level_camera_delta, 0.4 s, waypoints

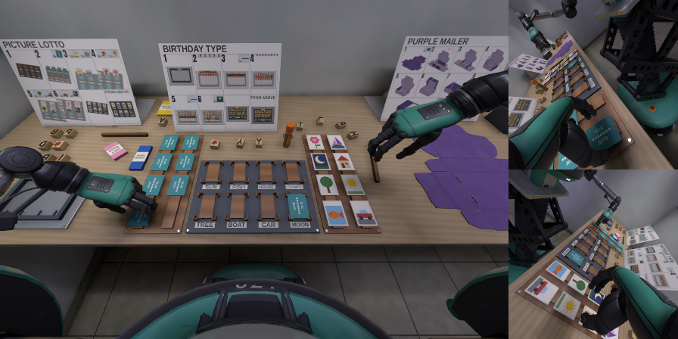R 334 323 269, 0 100 1, -100 0 0, 44, tips 15 17 124, 24 76 125, 6 77 125, -10 40 67, -21 39 59. L -325 445 174, 1 100 0, -100 1 0, 65, tips 15 -7 125, 24 -87 126, 7 -87 125, -10 -40 66, -21 -39 59. Base. Head 0 48. Camera 493, 0 82 57, 100 0 0

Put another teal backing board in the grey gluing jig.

R500500500500500500499t500501501i500500500m500500500r500501499l500500500 L500525502501500500501t500500500i500499500m500500500r500500500l500500500 B500500500 E500500
